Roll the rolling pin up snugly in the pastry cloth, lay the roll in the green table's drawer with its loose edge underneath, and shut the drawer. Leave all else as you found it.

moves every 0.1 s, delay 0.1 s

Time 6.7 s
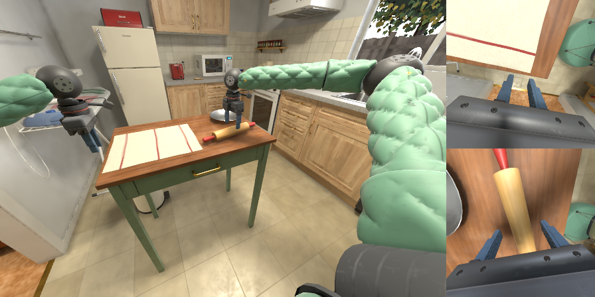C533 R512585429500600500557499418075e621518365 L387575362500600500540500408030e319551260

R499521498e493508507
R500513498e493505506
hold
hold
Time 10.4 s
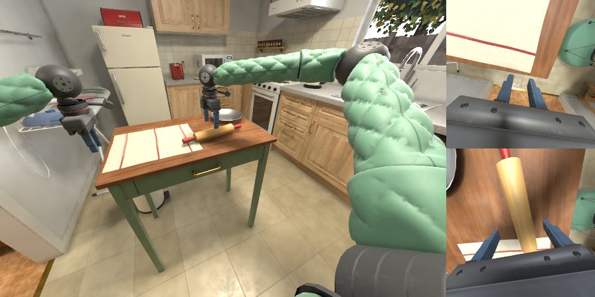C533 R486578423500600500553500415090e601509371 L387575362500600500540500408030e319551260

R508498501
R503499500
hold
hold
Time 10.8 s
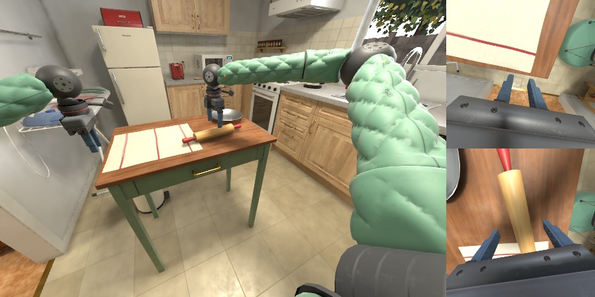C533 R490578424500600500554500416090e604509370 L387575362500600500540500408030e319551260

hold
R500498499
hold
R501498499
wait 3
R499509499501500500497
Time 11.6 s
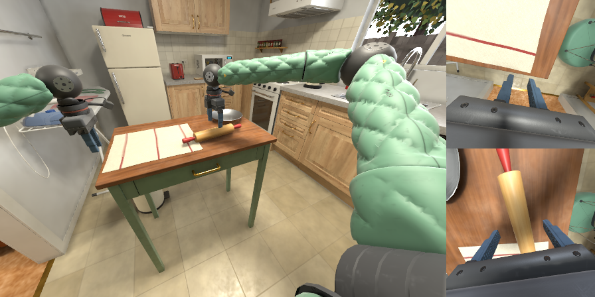C533 R490578424500600500554500416090e604509370 L387575362500600500540500408030e319551260

R499520499501501500491
R499526499
R499526499500500500491e492511508
R500524499e492510507
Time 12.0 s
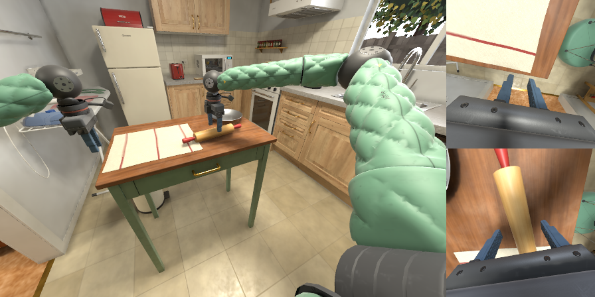C533 R489585424500600500553500415081e604512371 L387575362500600500540500408030e319551260

R500519498e492510507
R500510498e495508505
Re494504504
hold
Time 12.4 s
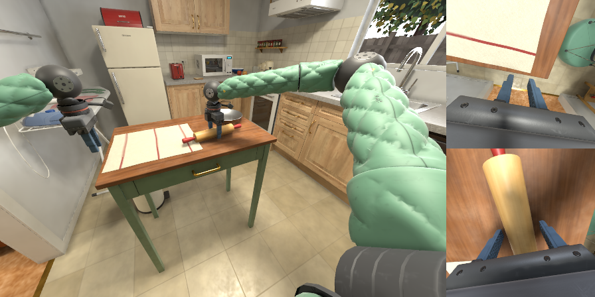C533 R489594424500600500553500415075e603515373 L387575362500600500540500408030e319551260

R500498499500500500460
R500498499500500500460
R500498499500500500460
R500498499500500500460
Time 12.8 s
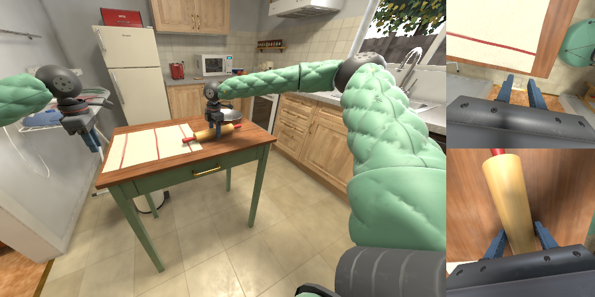C533 R489594424500600500553500415050e603515373 L387575362500600500540500408030e319551260

R500498499500500501490
R500498499500500501490
R500499499500500500490
hold
hold
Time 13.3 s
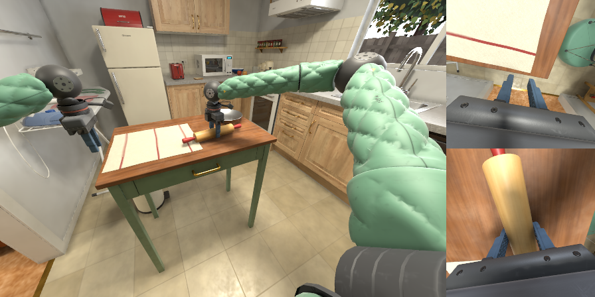C533 R489594424500600500553500415050e604515373 L387575362500600500540500408030e319551260

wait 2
R500488499
R499476499
R490466496501501500500
R477463492e474484504
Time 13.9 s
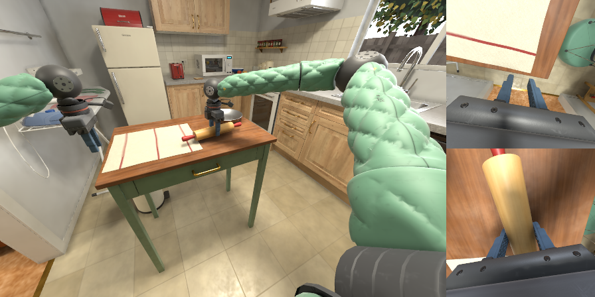C533 R489590424500600500553500415050e604514372 L387575362500600500540500408030e319551260

R463474489500502500500e462485508
R453488487500503500500e454490512
R448497485500503500500e450495513
R447497485500502500500e448496512
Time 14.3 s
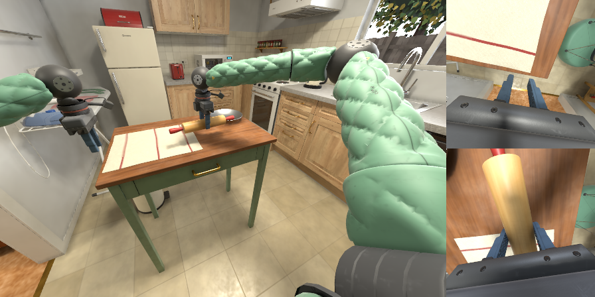C533 R475580420500600500551500414050e592507374 L387575362500600500540500408030e319551260

R448497484500502500500e447497510
R448497484501503501500e447499509
R448497485501503501500e447500507
R448497485500502501500e445501506
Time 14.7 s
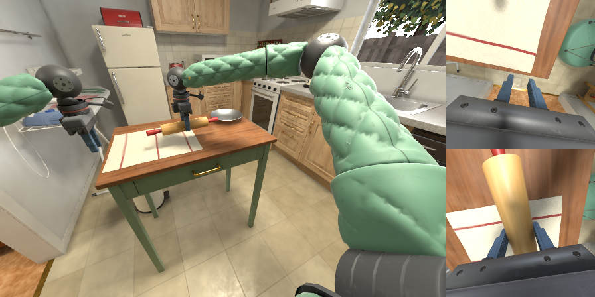C533 R453580414500600500547500412050e573504377 L387575362500600500540500408030e320551260

R450498485500502500500e446503504
R451500486500503500500e446506503
R455505487e450509502
R463510489500502501500e457511502
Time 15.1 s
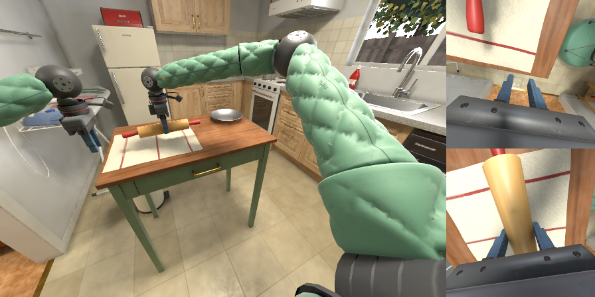C533 R430580408501600500544500410050e552503378 L387575362500600500540500408030e320551260

R480515493
R494517497
R502510500
R503501500
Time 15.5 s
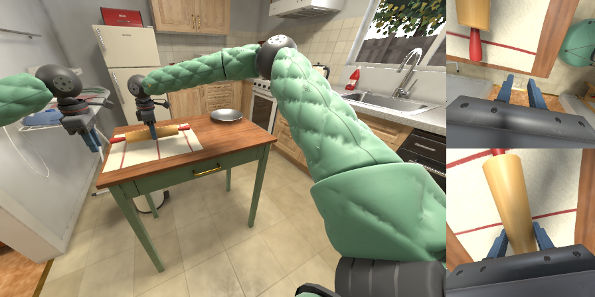C533 R420587405500600500542500409050e542505378 L388575362501600500540500408030e320551260

hold
hold
hold
R501498500
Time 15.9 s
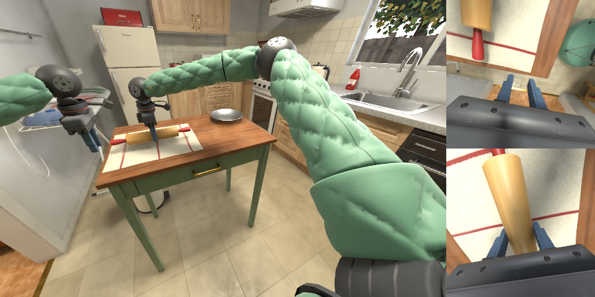C533 R420588405500600500542500409050e542506379 L388575362500600500540500408030e320551260

R502498500
R502498501
R502498501
R502498500
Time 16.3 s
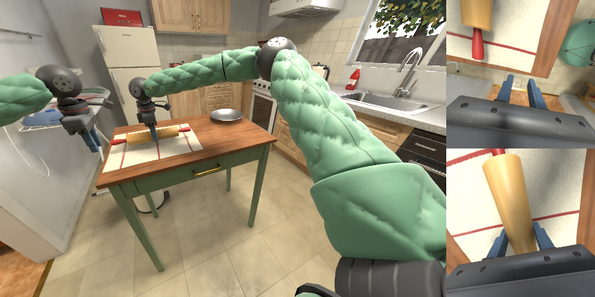C533 R420588406500600500542500409050e542506379 L388575362500600500540500408030e320551260

hold
hold
R501503500
R501509500
R501511500
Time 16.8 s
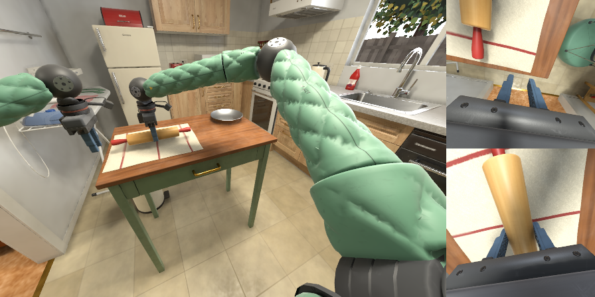C533 R420590406500600500542500409050e542507379 L388575362500600500540500408030e320551260

R501510500500499500518
hold
hold
R502498499
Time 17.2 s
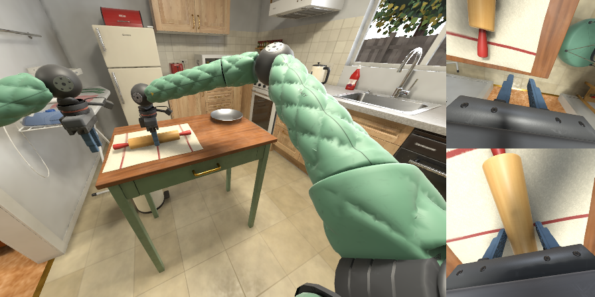C533 R420594406500600500543500410068e541509380 L388575362500600500540500408030e320551260

R502498499
R501490500 L504500500e503499506
R501478500 L507502501e503496506
R503466499 L510503501e504498508
